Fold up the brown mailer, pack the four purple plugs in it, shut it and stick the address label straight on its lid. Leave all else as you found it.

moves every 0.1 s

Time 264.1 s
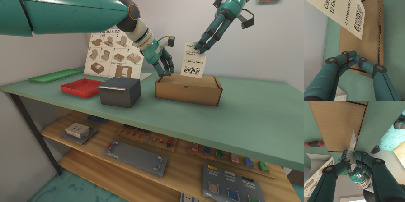C528 R541506355447585500495496400000t500493646i512506647m488506646e606445290 L519528367557571541478562425000t500507645i512497647m488497647e438489285 E493528

R500500502499492498500 L502499491
L501500497
L501500499500500500500
hold
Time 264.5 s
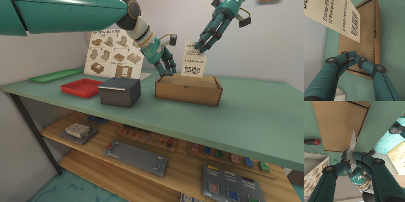C528 R541506356449586495502495400000t500493646i512506647m488506646e603446291 L520527365557571541478562425000t500506645i512497647m488497646e436489285 E493528

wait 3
R500501500 L500501500
hold
hold
R500501500
hold
hold
R500501499
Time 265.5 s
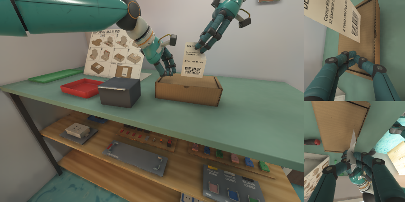C528 R541507356449586495502495400000t500493646i512506647m488506646e603446291 L520527365557571541478562425000t500506645i512497647m488497646e436489285 E493528

R499501498 L499500498 B501499500
R499500497 L499500496 B503498501
R499500495t500503498m500499500 L499501496 B505497501
R499501494 L498501495 B506497501
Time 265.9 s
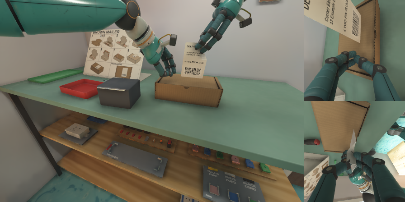C528 R541507354449586495501495400000t500493645i512506647m488507647e604446290 L519527363557571541478562425000t500506645i512497647m488497646e435489284 E493528

R498501492499501500500 L498501492 B507496501
R497500490 L498500490 B509495502
R497500489 L497500489 B510494502
R498501489 L497501490500501500500 B511493502
